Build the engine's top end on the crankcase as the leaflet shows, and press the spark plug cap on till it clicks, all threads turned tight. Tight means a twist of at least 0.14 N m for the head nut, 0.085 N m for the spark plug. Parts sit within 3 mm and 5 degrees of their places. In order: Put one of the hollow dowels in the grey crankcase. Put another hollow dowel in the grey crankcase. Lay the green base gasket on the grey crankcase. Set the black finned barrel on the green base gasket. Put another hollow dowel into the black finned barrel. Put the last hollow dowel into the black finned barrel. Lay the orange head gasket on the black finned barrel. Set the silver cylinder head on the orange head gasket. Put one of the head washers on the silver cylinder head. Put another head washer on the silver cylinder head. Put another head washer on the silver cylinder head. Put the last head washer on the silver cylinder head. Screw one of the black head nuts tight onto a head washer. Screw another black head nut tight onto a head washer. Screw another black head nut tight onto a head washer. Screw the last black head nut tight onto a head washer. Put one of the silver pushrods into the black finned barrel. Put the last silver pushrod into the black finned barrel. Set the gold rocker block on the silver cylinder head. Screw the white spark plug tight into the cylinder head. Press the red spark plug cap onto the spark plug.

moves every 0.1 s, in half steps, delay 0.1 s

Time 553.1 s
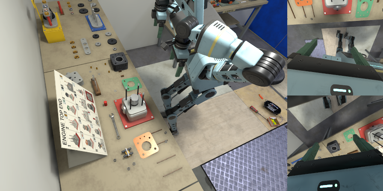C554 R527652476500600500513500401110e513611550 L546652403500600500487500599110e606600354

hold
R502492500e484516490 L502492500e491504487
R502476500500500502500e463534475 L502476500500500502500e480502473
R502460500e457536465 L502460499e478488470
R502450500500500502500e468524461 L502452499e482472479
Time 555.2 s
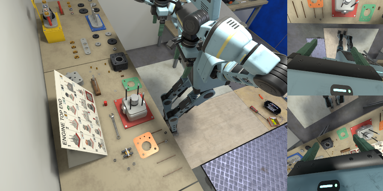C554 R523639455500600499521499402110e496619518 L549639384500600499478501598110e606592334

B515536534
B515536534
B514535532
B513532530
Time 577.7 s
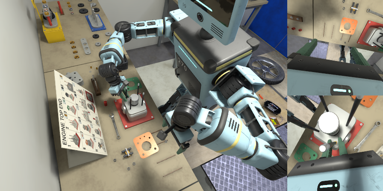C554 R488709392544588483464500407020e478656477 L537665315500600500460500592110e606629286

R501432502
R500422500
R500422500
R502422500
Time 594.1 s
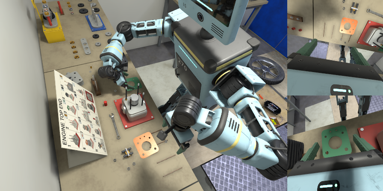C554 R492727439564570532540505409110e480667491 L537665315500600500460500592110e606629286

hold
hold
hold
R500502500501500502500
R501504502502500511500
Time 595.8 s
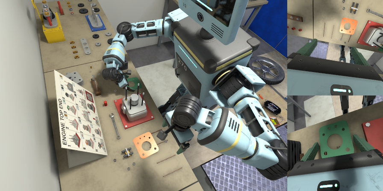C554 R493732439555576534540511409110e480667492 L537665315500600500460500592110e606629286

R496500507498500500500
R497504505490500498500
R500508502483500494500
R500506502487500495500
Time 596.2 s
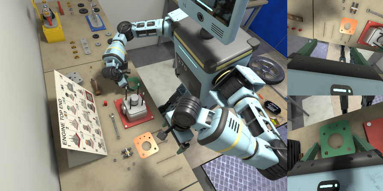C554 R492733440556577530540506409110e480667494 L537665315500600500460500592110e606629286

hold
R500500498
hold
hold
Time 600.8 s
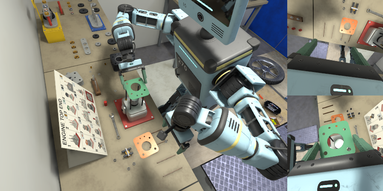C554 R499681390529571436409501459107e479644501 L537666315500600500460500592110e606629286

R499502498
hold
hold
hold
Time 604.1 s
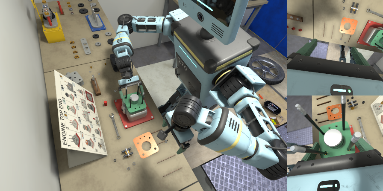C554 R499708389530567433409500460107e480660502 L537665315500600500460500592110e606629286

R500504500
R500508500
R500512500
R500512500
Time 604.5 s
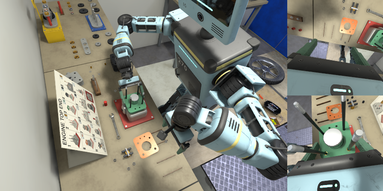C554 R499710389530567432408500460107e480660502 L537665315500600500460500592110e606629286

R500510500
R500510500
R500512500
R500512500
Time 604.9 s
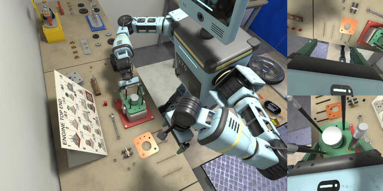C554 R499712389530567432408500460107e481662502 L537665315500600500460500592110e606629286

R500510500
R500500500
hold
hold
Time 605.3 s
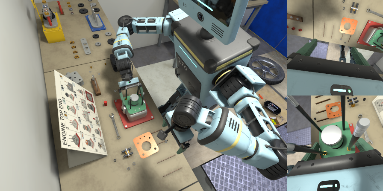C554 R499712389530567432408501460107e481662502 L537666315500600500460500592110e606629286

hold
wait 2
R500500500500500500510
hold
hold
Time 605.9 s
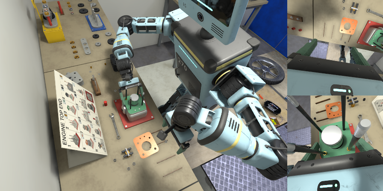C554 R499712389530567432408501460110e481662502 L537665315500600500460500592110e606629286

hold
R500494500
R500488500
R500490500
hold
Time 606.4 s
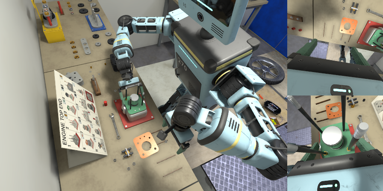C554 R499711389530567432408500460110e481661502 L537665315500600500460500592110e606629286

hold
R500500500500500500495
hold
R500500500500500500495
R500500500500500500495
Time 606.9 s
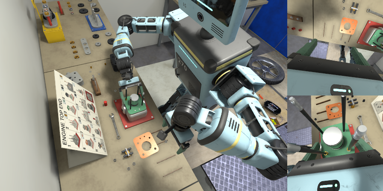C554 R499711389530567432408501460104e481661502 L537665315500600500460500592110e606629286

hold
R500500500500500500495
hold
R500500500500500500495
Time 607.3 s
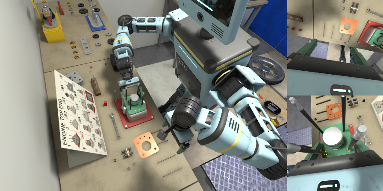C554 R499711389530567432408501460095e481661502 L537665315500600500460500592110e606629286

hold
R500500500500500500495
hold
R500500500500500500495
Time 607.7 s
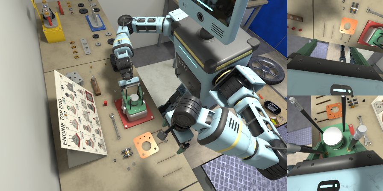C554 R499711389530567432408500460085e481661502 L537665315500600500460500592110e606629286

hold
R498500500500500500495
hold
R498500500500500500495
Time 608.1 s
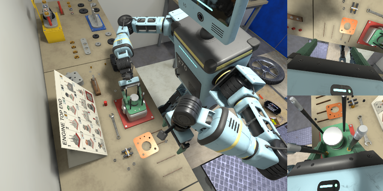C554 R499711389530567432408500460079e481661502 L538665315500600500460500592110e606629286

hold
hold
R498502500
R498506500
R500500500
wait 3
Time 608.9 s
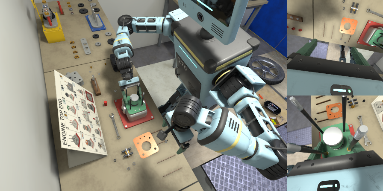C554 R499711389530567432408500460079e481661502 L537665315500600500460500592110e606629286

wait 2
R498500500
R498502501
hold
R496504501
hold
R496504499
R497504497
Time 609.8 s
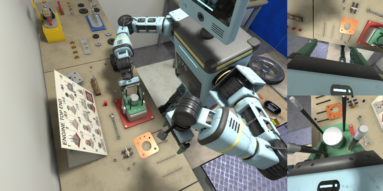C554 R499711389530567432408500460079e481661502 L538665315500600500460500592110e606629286

R499504498
R500502498
hold
R502502500
R500502502
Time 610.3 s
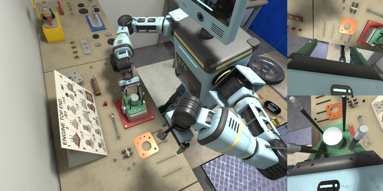C554 R499711389530567432408500460079e481661502 L537665315500600500460500592110e606629286

hold
hold
R498504501
hold
R498502500
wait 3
R500484500
R500464500
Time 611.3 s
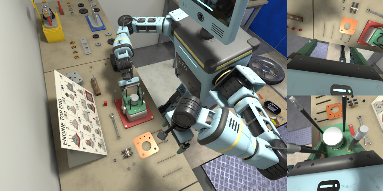C554 R499711389530568433408500460079e480661502 L537666315500600500460500592110e606629286

R500432500
R500402500
R505498503500500500500
hold
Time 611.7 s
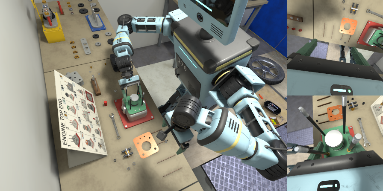C554 R499707389530567432409501460079e480660502 L537665315500600500460500592110e606629286

hold
hold
hold
R502500500500500500500
hold
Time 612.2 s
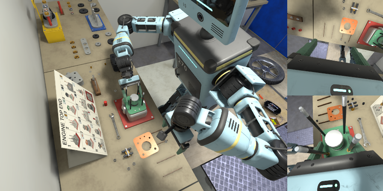C554 R499707389531567432409501459079e480660503 L537666315500600500460500592110e606629286

hold
hold
hold
R501500502500500500530
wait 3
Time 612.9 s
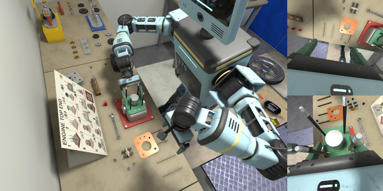C554 R499707389531567432409500459103e481660503 L537665315500600500460500592110e606629286

hold
hold
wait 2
R502482500500500498500
R504464501
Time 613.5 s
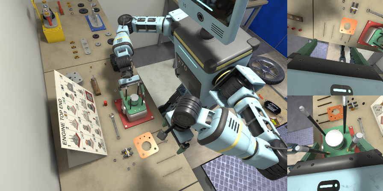C554 R499707389531567432409501459109e480660503 L537665315500600500460500592110e606629286

R504444501
R502432500
R500426500
R500426500502502500500
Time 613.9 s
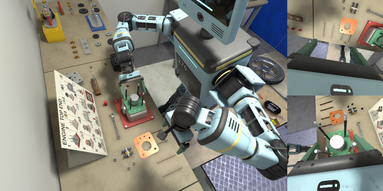C554 R500695389531567432409501460109e480654503 L537665315500600500460500592110e606629286

R498430501506518501500e498442501
R493436502510536502500
R490454508514550503500
R486474515516558502500
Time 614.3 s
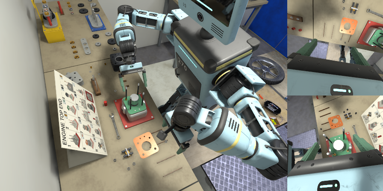C554 R499680390518570431403501477109e480640504 L537665315500600500460500592110e606629286

R485484521516562500500e499482487
R479490534519572498500e496494483
R474500549522584495500
R472508565523588491500
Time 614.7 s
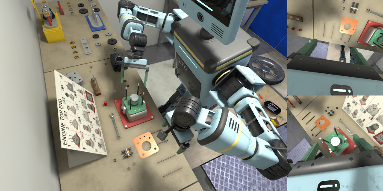C554 R495677396485579441404502526109e479636501 L537666315500600500460500592110e606629286

R473516578521588489500
R472524590518586486500
R470532600517588481500e506490518
R469538610513588479500
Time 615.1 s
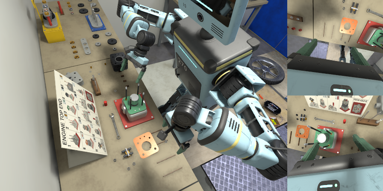C554 R488681413463588470439502579109e480633502 L538665315500600500460500592110e606629286

R470540616511588478500
R472550623508586475500
R472550625504582476500
R472550625499580477500e540528596
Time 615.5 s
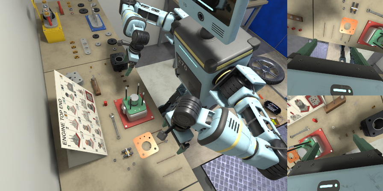C554 R483688434467594496492502600109e482636512 L537666315500600500460500592110e606629287

R473550621497578479500e550526599
R472550617492576482500e561534597
R470550614492572484500
R474550609489568485500
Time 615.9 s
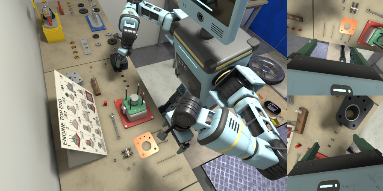C554 R476701464486599507554502584109e497645538 L537665315500600500460500592110e606629286

R476546597489564487500 L500500500
R479538577488558489500
R484532556489550493500
R490524533493538496500
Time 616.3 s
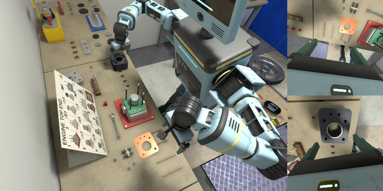C554 R471710483498600503586501551109e509647550 L538665315500600500460500592110e606629286

R494520515495524497500
R497522505496512499500
R500522502
R500514500
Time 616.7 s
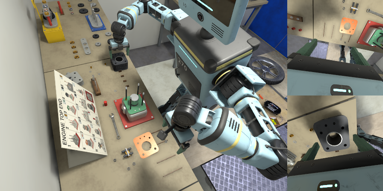C554 R470715486500600499593501536109e511648551 L537665315500600500460500592110e606629286

hold
hold
hold
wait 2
R496502501
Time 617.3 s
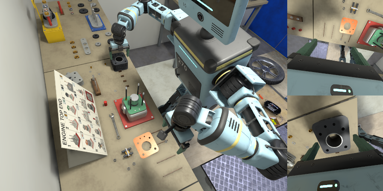C554 R470716486499600499593501536109e511648551 L537665315500600500460500592110e606629286

R493504502502498499500
R491506502
R494510501
R498512501
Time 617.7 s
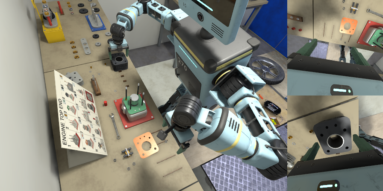C554 R468717487500600500593500537109e510649550 L537665315500600500460500592110e606629286

R500512500
R500510500
R500512500
R500512500
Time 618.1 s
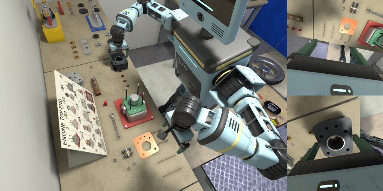C554 R468720487500600500593500537109e509649550 L537665315500600500460500592110e606629286

R500512500
R500512500
R500512500
R500512500
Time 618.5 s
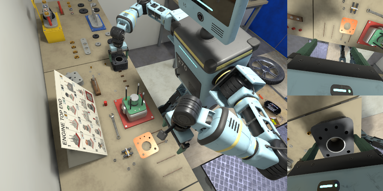C554 R468723487500600500593500537109e509650549 L537665315500600500460500592110e606629286

R500512500
R500510500
R500506500
hold
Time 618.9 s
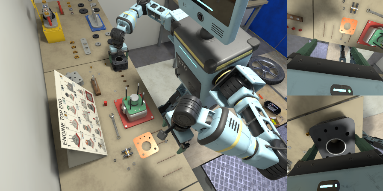C554 R468725487500600500593500537109e509650549 L537665315500600500460500592110e606629286

hold
R500500500500500500480
hold
hold
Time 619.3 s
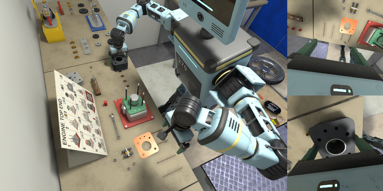C554 R468725487500600500593500537108e509650549 L538665315500600500460500592110e606629286

hold
R500482500
R500460500500498500500
R499432498500482502500
R501408496500466502500
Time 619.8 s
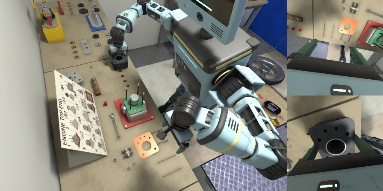C554 R468719487500600501591499542108e510649550 L537665316500600500460500592110e606629286

R502412492500452502500
R501430488500444502500
R505446481500440502500e491486494
R506452475500438502500e488486491
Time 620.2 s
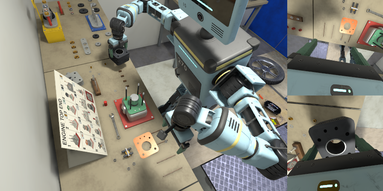C554 R469705485500600500567500574108e509646550 L537665315500600500460500592110e606629286

R508454469500438500500e481488485
R508458465500440500500e478490482
R510460459500440500500e475490477
R511462453500440500500e471490475
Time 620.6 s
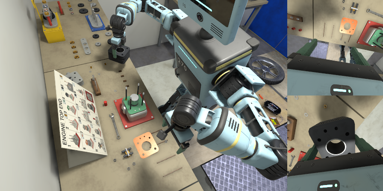C554 R470697478500600501526499596108e505645546 L537665315500600500460500592110e606629286

R513460448498442501500e469484468
R516466444500442500500
R515458438500440502500
R516462436500440500500
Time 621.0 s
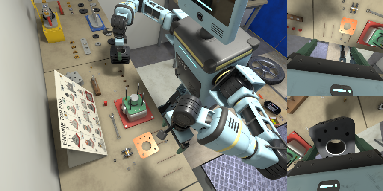C554 R473691465500600500482500598108e497642538 L537665315500600500460500592110e606629286

R517462430498440500500
R517460428500440502500
R519460422500442502500e460480437
R520460418500442500500e460476427
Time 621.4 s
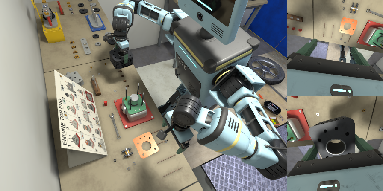C554 R476685452500600500445500583108e491640529 L537665315500600500460500592110e606629286

R521460414500440500500e464476421
R521458413500440500500e467476416
R522460409498440500500e472476411
R522462409500440500500e477478408
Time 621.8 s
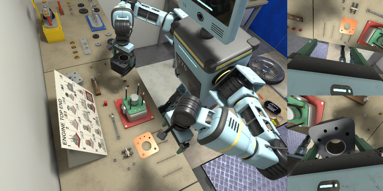C554 R481678431501600500411501545108e481635507 L537666315500600500460500592110e606629286

R523456405500440502500e483474407
R525460405500440500500e489478403
R523462407498440500500e496480406
R521464413498442501500e501484410
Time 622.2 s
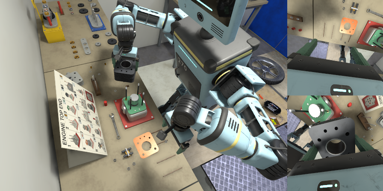C554 R486671411501600500400501501108e478631486 L537665315500600500460500592110e606629286

R518466426498446501500e506484425
R516476444500452500500e507488438
R508480465500464500500e508480467
R504488483500476500500e508476485
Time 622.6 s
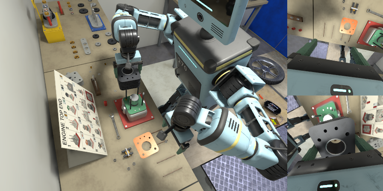C554 R489667398500600501406501466108e480628472 L537666315500600500460500592110e606629286

R501490494498488501500e506476499
Re503486505
R500490502500500500500
hold
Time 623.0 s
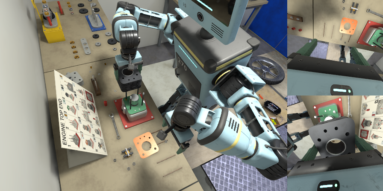C554 R489667397500600500408500460108e480625472 L537666315500600500460500592110e606629286

hold
hold
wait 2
R507492496
R513494489
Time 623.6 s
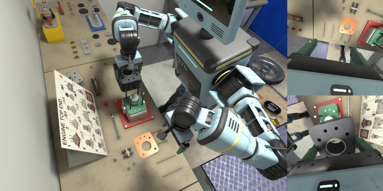C554 R489667397500600500408500460108e480625472 L537665315500600500460500592110e606629286

R524496477500498500500
R532498469
R540502464
R540504464
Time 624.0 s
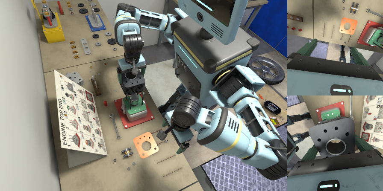C554 R495669390500600500408500460108e482625465 L537665315500600500460500592110e606629286

R529506474
R516504485
R505500495
hold
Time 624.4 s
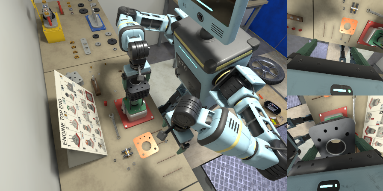C554 R499671386500600500409500459108e483626461 L537665315500600500460500592110e606629286

hold
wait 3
R500494502
R500496502
R501500502
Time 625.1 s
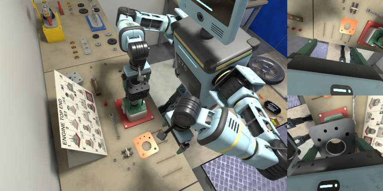C554 R499672387500600500409500460108e482627461 L537665315500600500460500592110e606629286

R502500500
R502502500
R502498500
R502494500
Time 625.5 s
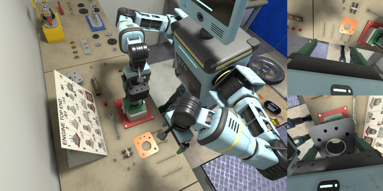C554 R499674387500600500409500460108e482628461 L537665315500600500460500592110e606629286

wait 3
R500500500
R500512500
R502530500
R502542500
